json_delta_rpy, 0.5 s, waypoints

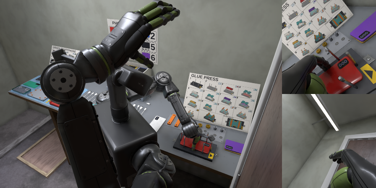R 56 -200 770, 91 15 -39, 39 4 92, 96, tips 15 -12 123, 21 106 124, 4 106 125, -13 107 122, -28 104 102. L 445 4 35, 2 2 -100, -86 -51 -3, 70, tips 16 -4 124, 23 -89 126, 6 -89 126, -10 -43 56, -22 -42 51. Base. Camera -182 -570 920, 38 74 -55, 87 -48 -4

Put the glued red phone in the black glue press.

{"right": {"position": {"x": -0.4, "y": 0.4, "z": 0.0}, "rotation": {"roll": -0.1, "pitch": 0.0, "yaw": 0.0}}, "left": {"position": {"x": 0.5, "y": 0.4, "z": -4.4}, "rotation": {"roll": 0.0, "pitch": -0.1, "yaw": 0.0}, "grip": 0.59, "thumb": {"thumb_x": 0.5, "thumb_y": 1.0, "thumb_z": 0.0}, "index": {"index_x": 0.0, "index_y": -0.6, "index_z": 0.0}, "middle": {"middle_x": 0.0, "middle_y": -0.6, "middle_z": 0.0}, "ring": {"ring_x": -0.2, "ring_y": -0.3, "ring_z": -0.1}, "little": {"little_x": 0.4, "little_y": 0.0, "little_z": -0.1}}, "base": {"forward": -0.1, "left": 0.0, "turn_left": 0.0}}
